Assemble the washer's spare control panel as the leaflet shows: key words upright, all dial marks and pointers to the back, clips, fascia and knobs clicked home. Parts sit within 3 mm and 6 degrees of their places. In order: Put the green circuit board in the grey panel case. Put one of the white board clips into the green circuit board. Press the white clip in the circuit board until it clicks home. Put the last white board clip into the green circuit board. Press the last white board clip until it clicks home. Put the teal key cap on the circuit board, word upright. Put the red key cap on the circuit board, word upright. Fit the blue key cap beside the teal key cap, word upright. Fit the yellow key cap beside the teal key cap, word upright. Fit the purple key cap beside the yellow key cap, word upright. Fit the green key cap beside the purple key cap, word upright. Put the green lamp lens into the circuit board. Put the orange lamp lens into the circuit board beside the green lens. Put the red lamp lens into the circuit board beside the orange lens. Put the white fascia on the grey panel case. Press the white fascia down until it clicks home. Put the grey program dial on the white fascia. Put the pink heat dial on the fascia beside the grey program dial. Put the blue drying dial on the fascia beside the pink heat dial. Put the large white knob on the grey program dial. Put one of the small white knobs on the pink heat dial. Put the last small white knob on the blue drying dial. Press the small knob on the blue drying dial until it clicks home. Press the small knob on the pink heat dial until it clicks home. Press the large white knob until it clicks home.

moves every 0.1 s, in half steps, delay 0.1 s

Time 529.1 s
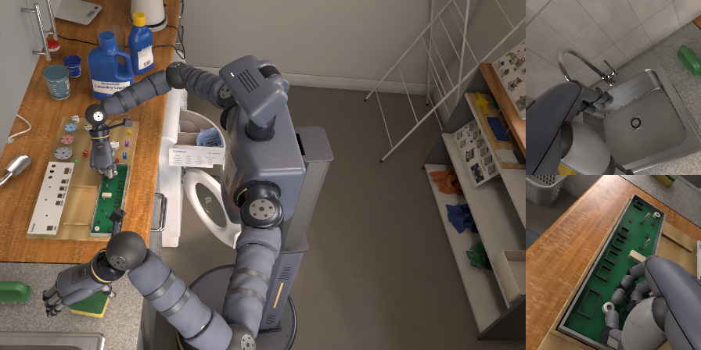C549 R416853538518598509506508401002t518534606i519558607m507544564r490542557l478541552e465788602 L439759375500600500598500517096t515512623i521394624m504394625r487393622l472396602e520759352

Rt500497500i500503500
Rt500495501i499504499
Rt500497500i499504500m500499503r500500502l500500502
Rt500499500i499503501m500500506r500497503
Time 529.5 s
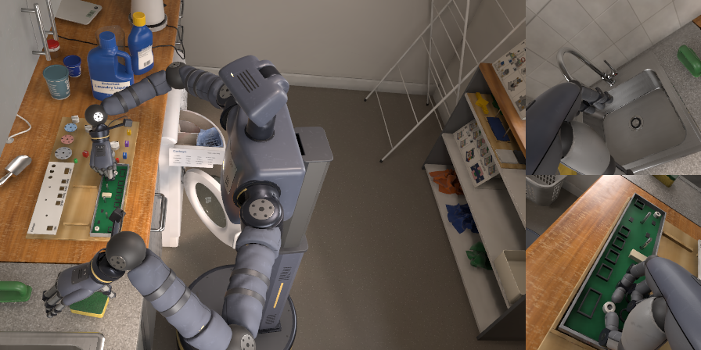C549 R415854538518598510506509401007t517530606i518561606m507544564r490542557l478541552e465788602 L439759375501600500598499517096t515512623i521394624m504394625r487393622l472396602e520759352

Rm500500506r500499506l500498505
R500498500i500501501m500500506
R500494500m500500504l500500503
R499484502r500500502l501500502
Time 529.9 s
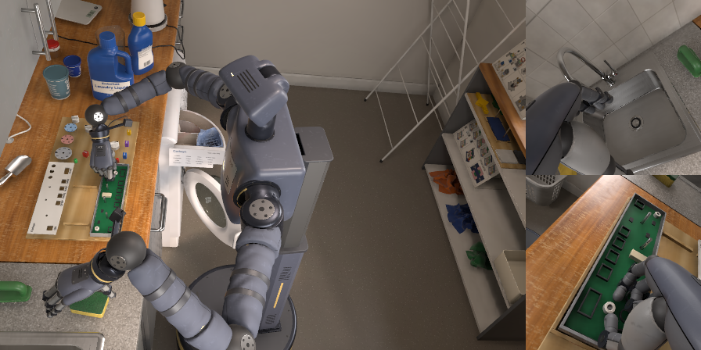C549 R416853538518598510506509401008t517530606i518563608m507544572r490541563l478539557e465788602 L439759375500600500598499517096t515512623i521394624m504394625r487393622l472396602e520759352

R500468500m499500502r500500502
R502462501496508505500
R503466502493524512500l500500501
R505478504491538518500t500505500i500495500r500500501
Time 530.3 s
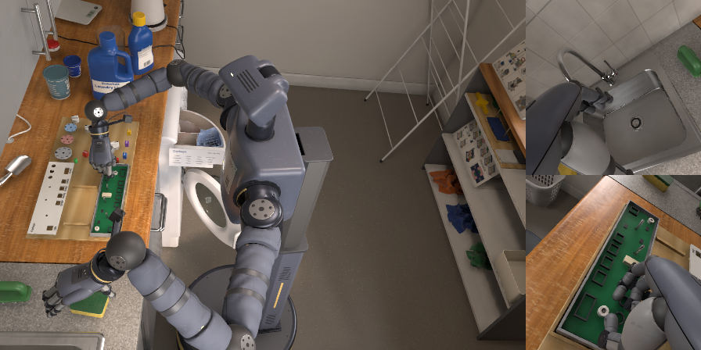C549 R415846538515599506498506400008t517530606i518563608m506544574r490541565l479539559e468785606 L439759375501600500598499517096t515512623i521394624m504394625r487393622l472396602e520759352

R505488504489546521500
R506500505484548521500i500495500
R505508504483548519500i500496500
R503518502485538516500t500501500
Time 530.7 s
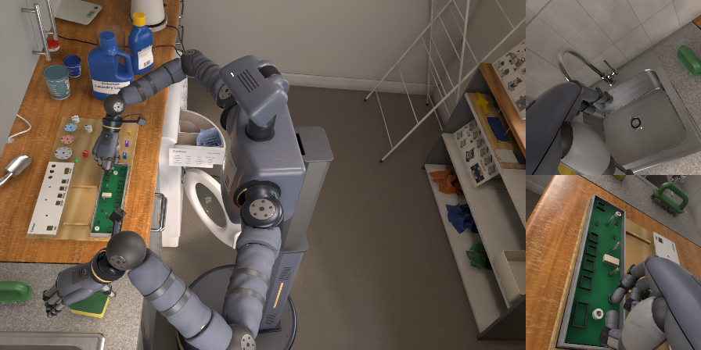C549 R416846539499600493463494407001t517535606i518559608m506544574r490541566l479539559e480780616 L439759375500600500598499517096t515512623i521394624m504394625r487393622l472396602e520759352

R503528500491520508500t500501500i500498500
R500526500t500502501
R500514500499502502500t501501499i501496498m500500499r500500499
R500508500t500501500i500499500m501500500r500499500
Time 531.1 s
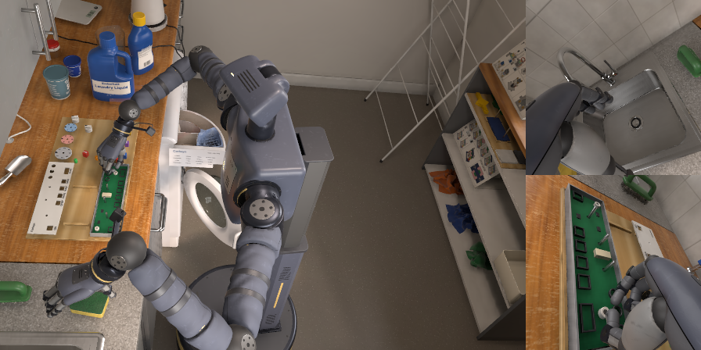C549 R416850539495599490455488412000t517536607i518557608m506543574r490541566l479539559e483780617 L439759375500600500598499517096t515512623i521394624m504394625r487393622l472396602e520759352

R502512501t500502498i500496498
R502516501t500506497i501494497m500500497r500500497l500500498
R500516500t500499500i500499500m500500501r500501500l501500500
R498516499t500499502i500503502r500500501l500500501e491500495
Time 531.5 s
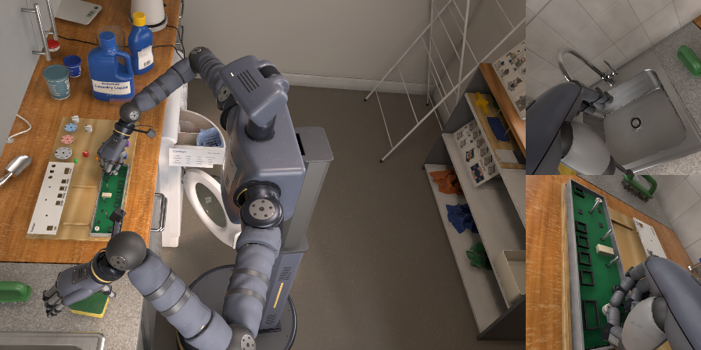C549 R416853539494599489455488412000t518540604i519552606m506543572r490540564l479539558e483781616 L439759375500600500598500517096t515512623i521394624m504394625r487393622l472396602e520759352

R500516500i499504502m500500502e494498498
R502524501i499504502e498508496
R500530500t500497504i499504503
R500530500t500496505i499505504
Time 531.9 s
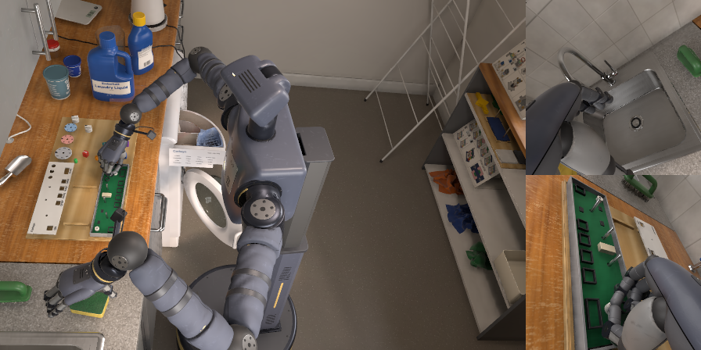C549 R416854539493599489455487412000t518540603i519554605m507543574r490540566l478539560e482781616 L440758375500600500598500517096t515512623i521394624m504394625r487393622l472396602e520759352

Rt500497503i499502502
R500520500t500500502i500499501m500500498r500501498l501500498
R500504500t501504500i501496499m500500497r500500497
R500488500t500503501i500497500r500500498
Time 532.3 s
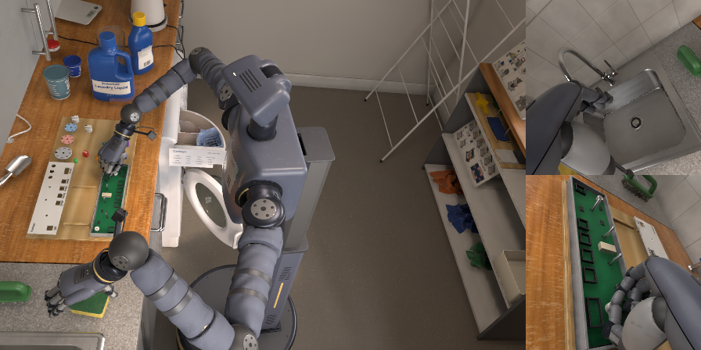C549 R416853539494599489455488412000t518540603i519553605m507543572r490540565l479539558e482781616 L439759375500600500598500518096t515512623i521394624m504394625r487393622l472396602e521759352

R500474500t500498501i499502501m499500500
R501470498t500493503i499507502m500500502r500500502l500500501
Rt500491503i499509502l500500502
R500496500t500494502m500500502
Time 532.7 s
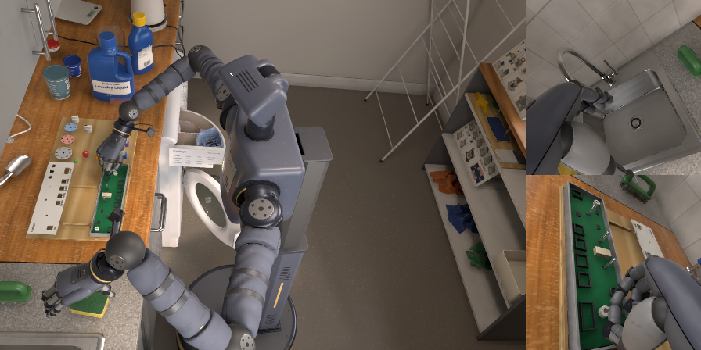C549 R416849539494599489455488412000t518537606i519557607m506543573r490540565l479539558e483779617 L439759375500600500598499517096t515512623i521394624m504394625r487393622l472396602e520759352

hold
hold
hold
R502486501
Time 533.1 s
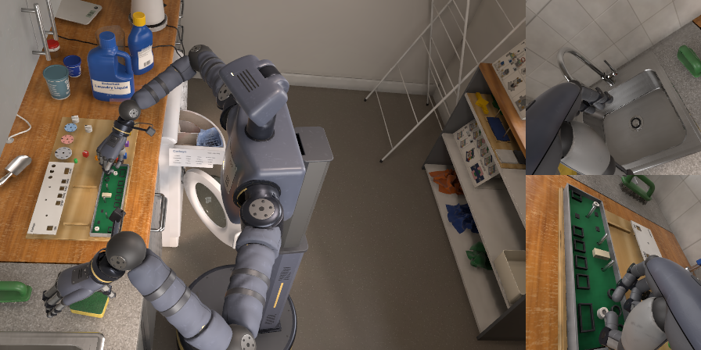C549 R416849539494599489455488412005t518533607i518562608m506543574r490540566l479539560e483779617 L439759375501600500598499517096t515512623i521394624m504394625r487393622l472396602e520759352

R503474500
R501470498
R500476500
R499486502
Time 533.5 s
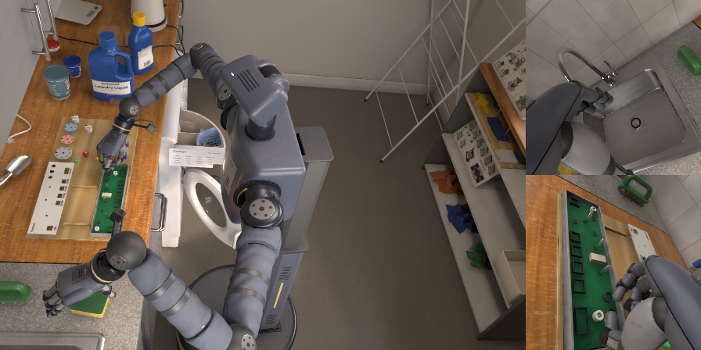C549 R416844539494599490455488412005t518533607i518562608m506543574r490540566l479539560e483777618 L439759375500600500598500517096t515512623i521394624m504394625r487393622l472396602e520759352

hold
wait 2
Rt500499501i499501502
Rt500492509i497510511
Rt500478516i496526517
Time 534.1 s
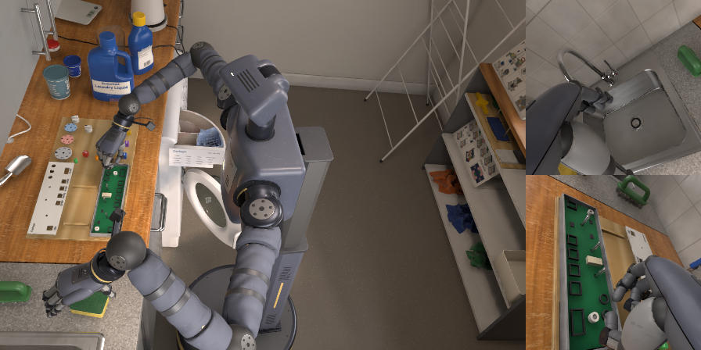C549 R416843539494599489455488412006t518532607i518563609m506543574r490540566l479539560e483776618 L439759375500600500598499517096t515512623i521394624m504394625r487393622l472396602e520759352

Rt500464515i497535513
Rt499466508i500530505
Rt499477501
Rt498489499i501508499
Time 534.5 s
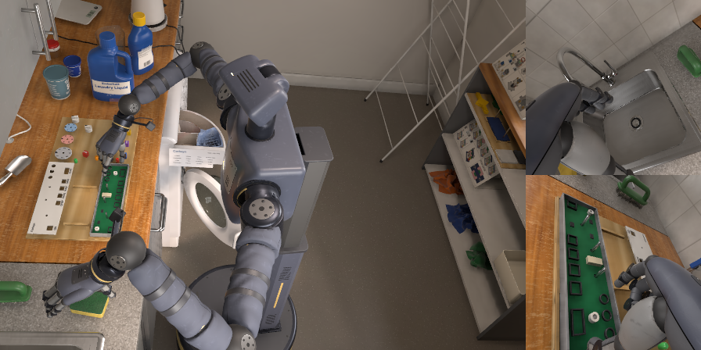C549 R416843539494599489455488412066t517492624i515603625m506543574r490540566l479539560e483776618 L439759375500600500598499517096t515512623i521394624m504394625r487393622l472396602e520759352

hold
hold
hold
R497492508500518497500
R491484518499536494500
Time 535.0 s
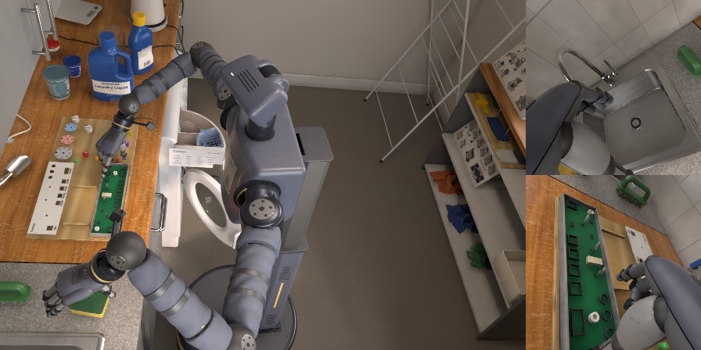C549 R416843540494599490450488414071t516488623i515604624m506543574r490540566l479539560e484776618 L439759375501600500598499517096t515512623i521394624m504394625r487393622l472396602e520759352

R488486526499552494500
R487494530500562493500
R486498532500566493500
R483498532500566493500
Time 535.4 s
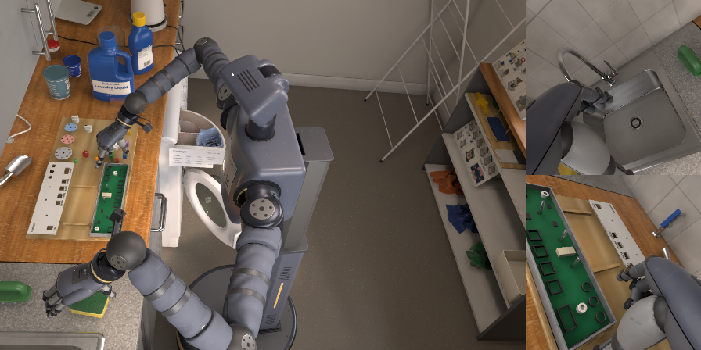C549 R413841546496600492418492443071t516488623i515604624m506543574r490540566l479539560e487773620 L439759375500600500598500517096t515512623i521394624m504394625r487393622l472396602e520759352

R483498532500568493500
R483498532499568494500t499508501i500496501
R483500532501568496500t499516501i500488501
R486500532502568494500t500515501i500488501
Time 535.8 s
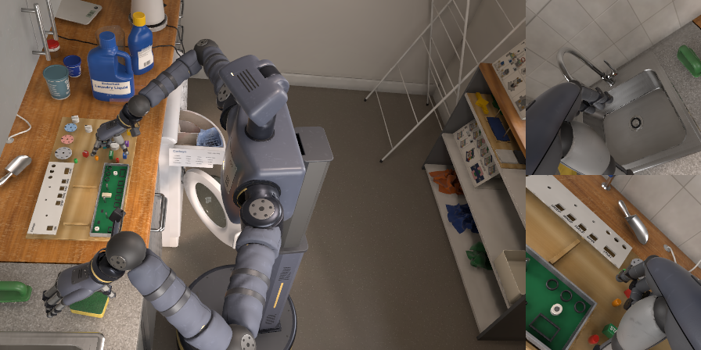C549 R409840553497600494401496490060t515496624i515598626m506543574r490540566l479539560e486776619 L439759375500600500598499517096t515512623i521394624m504394625r487393622l472396602e520759352

R486500532502568494500t500512500i500492499
R484500531502566494500t500512500i500491499e470528480
R484500531502566494500t500514500i500489500
R483502532504568495500t500513500i500487500
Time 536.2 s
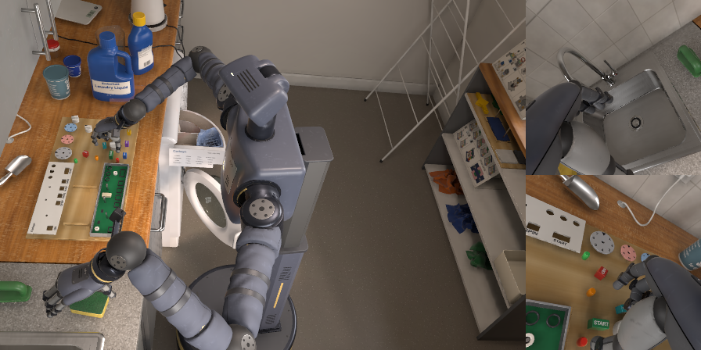C549 R405840561498600496411500545034t515514625i515583625m506543574r490540566l479539560e481782615 L439759375500600500598500517096t515512623i521394624m504394625r487393622l472396602e520759352

R486502532504568495500t500510500i500488500
R486502532502568497500t500508500i500488500
R484504531502566497500t500508500i500489500
R485508529504564495500t500501500i500497500l500500499
